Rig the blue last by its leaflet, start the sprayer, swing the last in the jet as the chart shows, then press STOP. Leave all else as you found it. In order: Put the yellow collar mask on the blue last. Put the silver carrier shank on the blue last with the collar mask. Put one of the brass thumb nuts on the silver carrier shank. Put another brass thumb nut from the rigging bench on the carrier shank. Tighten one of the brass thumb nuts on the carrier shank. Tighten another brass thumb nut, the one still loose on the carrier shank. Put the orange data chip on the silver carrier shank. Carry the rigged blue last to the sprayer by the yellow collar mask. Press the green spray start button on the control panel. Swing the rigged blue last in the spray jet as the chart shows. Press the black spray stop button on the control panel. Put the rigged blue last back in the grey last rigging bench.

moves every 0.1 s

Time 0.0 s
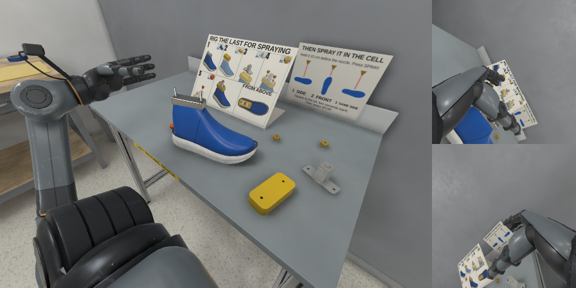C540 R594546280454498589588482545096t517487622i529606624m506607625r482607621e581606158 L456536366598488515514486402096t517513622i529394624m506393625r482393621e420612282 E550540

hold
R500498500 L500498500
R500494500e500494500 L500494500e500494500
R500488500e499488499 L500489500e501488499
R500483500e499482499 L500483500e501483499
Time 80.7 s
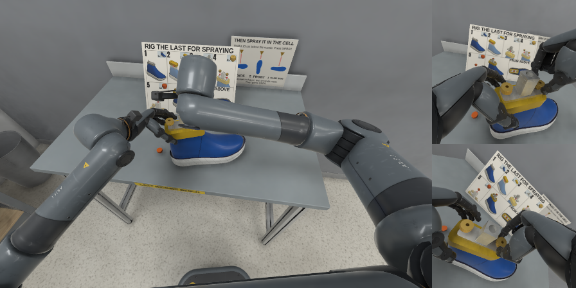C552 R486597355500600500497500600009t516527623i525561625m506545564r486543556e571575308 L465607350570570514520500402084t517504623i528403624m506403625r483403621e395605245 E496551

hold
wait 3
Rt504513497i499488496 Lt500494500i499506500m500505500r500504500
Rt501502500i500498500 Lr500505500
Rt500499500i500501500 Lt500494500i499506500m500505500r500505500
Rt500498500i500501500 Lt500494500i499506500m500505500r500505500
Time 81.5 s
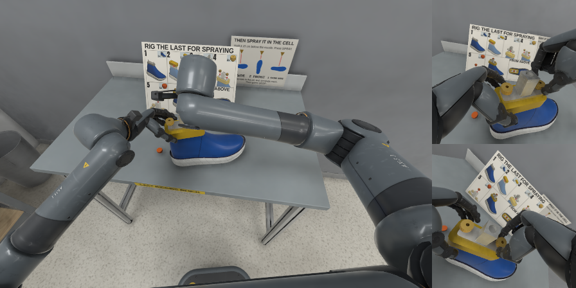C552 R485597355500600500497500600011t516526624i525562626m506545564r486543556e571575308 L465607350570570514520500402073t517498623i528409624m506408625r483407621e395605245 E496551

Rt500498500i500502500 Lt500494500i499506500m500505500r500505500
Rt500498500i500502500 Lt500494500i499506500m500505500r500505500
Rt500497500i500503500 Lt500495500i499506500m500505500r500505500
Rt500498500m500500501r500500501 Lt500495500i499505500m500505500r500505500
Rt501501500i500503499m500499505r500499505 Lt499500500i499505500m500505500r500505500
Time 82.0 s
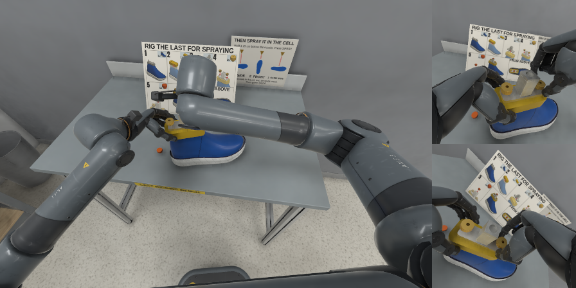C552 R485597355500600500497500600016t516522624i525565626m506545564r486543557e571575308 L465607350570570514520500402058t517492623i527418624m506415625r484415621e395605245 E496551

Rt501503500m500498507r500497506 Lt500501500i500505500m500505500r500505500
Rm500499508r500498507 Li500501500m500505500r500505500
Rm500500506r500499505 Li500499500m500505500r500505500
R502500503m500501504 Li500499500m500505500r500505500
R507500510r500500502 Lt500486500i499507500m500503500r500505500
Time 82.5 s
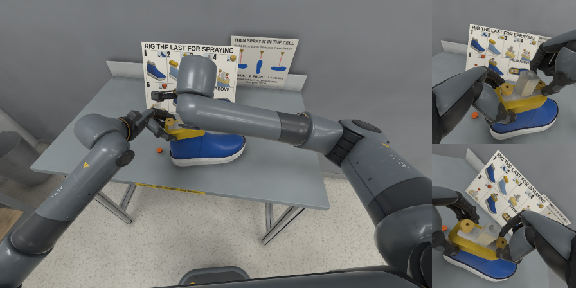C552 R486597355500600500496500600015t516524624i525567625m506543573r487540565e572575308 L465607350570570514520500402057t517493623i527419625m506421625r485422621e395605245 E496551

R507500512500501500500 L500500500t501470496i499516498m500506498
R498500505t500505499 Lt503458490i498523495m500512496
R488500498 Li498524495m500514496
R482500498t502506499 Lt503460489i498526494m500516496r500502500
R484500495t504507499 Li498527494m500517496r500503500
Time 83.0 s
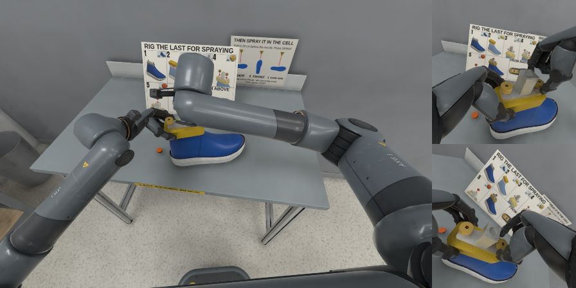C552 R483597357500600500497500600017t514522624i525567625m506544574r487540566e568575309 L465607350570570514520500402051t517487624i527420625m506419625r485425621e394605245 E496551

R494500482
R505500476t503507499
R512500488t500500501
R515500501t499497501
R518500503
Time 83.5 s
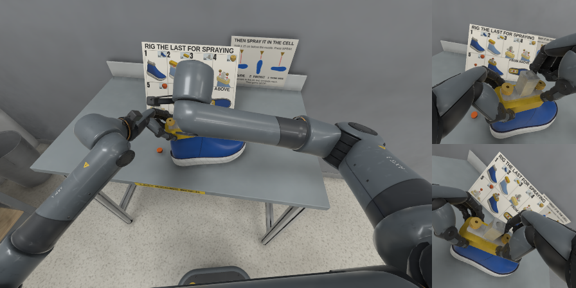C552 R485597351499600500497500600013t518528624i526571625m506544574r487540566e571577307 L466607350570570514519500402051t516489624i526421625m506420625r485427621e395605245 E496551

R518501506i499495500e514497497 Lt505459489i498525494r500500499
R508501518i499492499
R496500524i499491499
R486500512i500497500
R483500500i500501500m500500501
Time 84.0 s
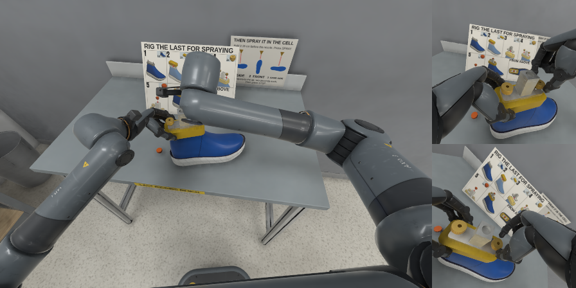C552 R487597358500600499497501600015t514522624i525565625m506544574r487540566e571575308 L465607350570570514520500402051t517489624i526421625m506421625r485427620e394605245 E496551

R482500497t503504499
R485500494
R494499482t504507499i500501500
R504500476
R513500488t500501500r500500501
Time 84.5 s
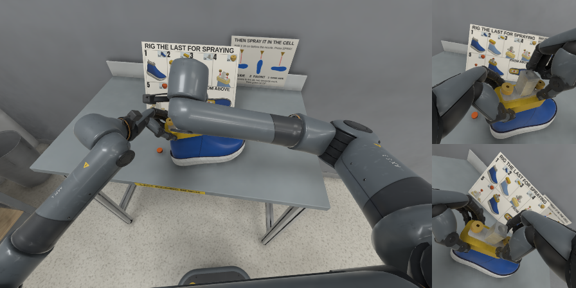C552 R483597351500600500497500600012t518527623i525567625m506544575r487540566e569576308 L465607350570570514520500402051t517489624i526421625m506421625r485427620e395605244 E496551

R516500501t499499500
R519500504e517497496
R519501507t499498500 Lt505459489m500514496r500501501
R509501518i499492499
R496500523i499491498
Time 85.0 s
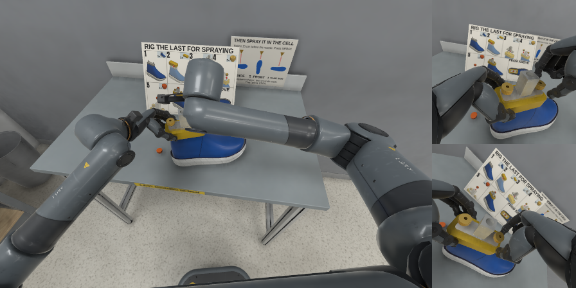C552 R489598355500600500497500600014t517526623i525569625m506544575r487540567e574576306 L465607350570571514519500402051t516489624i526421625m506421625r485427621e394605245 E496551

R486500512i500496499
R483500500i500501500
R482500498t503503501
R485500494t504505500
R495500481t504506500
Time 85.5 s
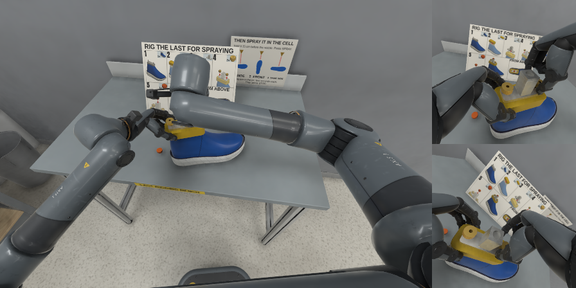C552 R482598356500600500497500600016t516523624i525567625m506544575r487540567e567575309 L465607350570570514520500402051t517489624i526421625m506421625r485427621e395605244 E496551

R504500476
R512500488t500501500
R515499501t499499500
R519500503i500498500e517499496
R519501507i499497500e515497497
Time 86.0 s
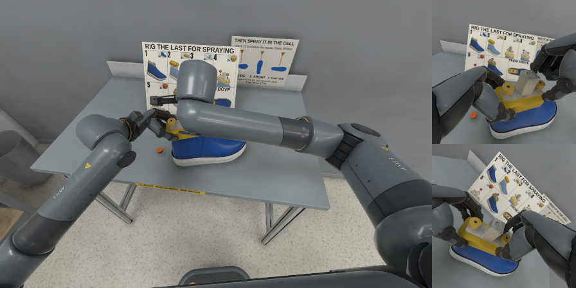C552 R487597351499600500496500600017t517526624i526574626m506544575r487540567e573577306 L466607350570570514519500402051t518489624i526421625m506421625r485428621e395605244 E496551

R510501519i499491499e504495501
R496500524i499490499
R486500512i500497499
R483500500i500501500
R482500497t503503500
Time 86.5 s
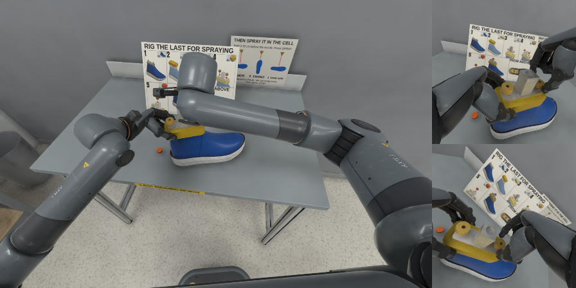C552 R485597357500600499497501600016t514522624i525565625m506544575r487540567e570575308 L465607350570570514520500402051t518489624i526421625m506421625r485428621e395605244 E496551

R485500494t504505499
R495500482
R505500476
R512500488t499500500
R515499500
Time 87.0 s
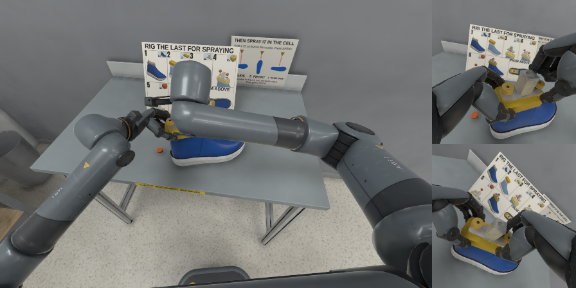C552 R483597350500600500497500600013t518527623i526569625m506544575r487540567e570577307 L465607350570570514520500402051t517489624i526421625m506421625r485428621e395605245 E496551

R519500503
R517501504t500499500e514497497
R504501507i499491498 L497500500
R490500509i499490498
R488500506i499491498
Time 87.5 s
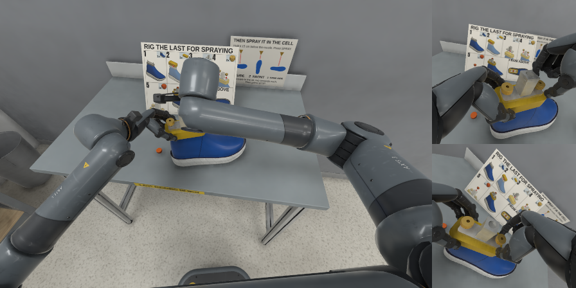C552 R486598354500600500497500600014t517526623i525568625m506544575r487540567e571576307 L465607350570570514519500402051t517489624i526421625m506420625r485428621e394605244 E496551

hold
Ri500499500
Ri500502500
hold
Ri500502500
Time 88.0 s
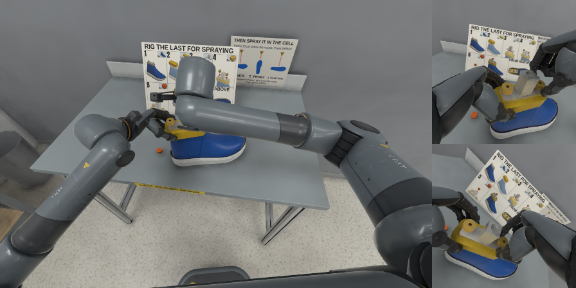C552 R485598354500600500497500600013t517526623i525566624m506544575r487540567e571575308 L465607350570570514519500402051t517489624i526421625m506421625r485428621e395605245 E496551

Ri500501501
hold
R502500504
R508500513
R509500516
R500500507
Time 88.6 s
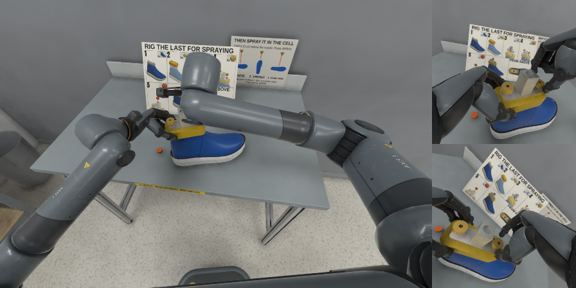C552 R488598358500600500497500600018t517521624i525567625m506544575r487540567e572575307 L465607351570570514520500402051t518489624i527421625m506421625r485428621e395605245 E496551

R489500499t500505500 L499500500
R482500498t501506500
R484500494t503507500
R494500481t503508500
R504500476t502507499 Lt503459489m500514497
